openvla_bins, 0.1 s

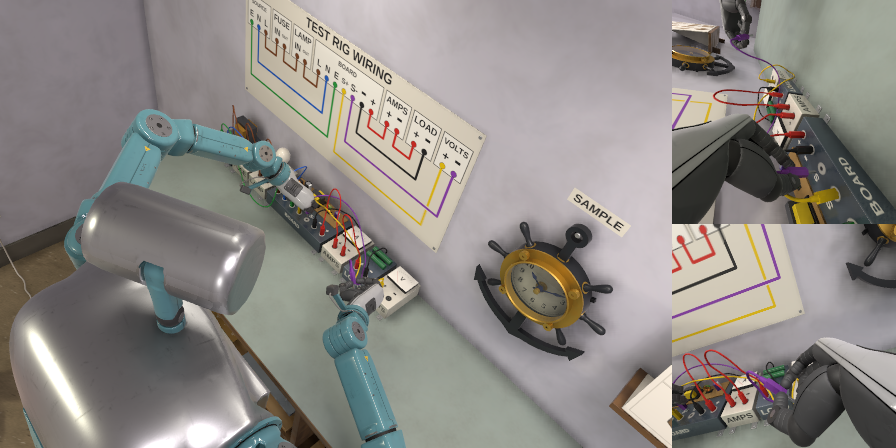R 40 134 1239, -38 -29 88, 92 -18 33, 1, tips 18 35 106, 19 56 108, 6 45 65. L -75 -46 1447, 24 27 93, -77 -54 35, 1, tips 14 -34 124, 18 -55 126, 7 -45 62. Base. Camera 1136, 13 -67 -73

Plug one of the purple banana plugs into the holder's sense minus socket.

128 128 128 128 128 128 1 128 128 128 128 128 128 128 128 128 128 128 128 128 128 128 0 128 128 128 128 128 128 128 128 128 128 128 128
